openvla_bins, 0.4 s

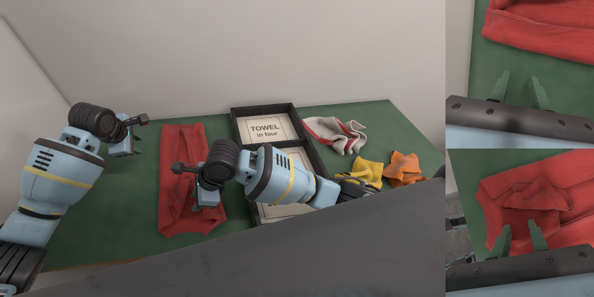R -78 153 591, -37 61 70, -12 -78 62, 32. L -274 -12 661, 8 25 96, 15 95 -26, 36. Base. Head -15 52. Camera 1398, 0 -61 -79

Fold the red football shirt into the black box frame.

128 131 132 128 128 128 73 128 128 128 128 128 128 83 128 128 128 128 128
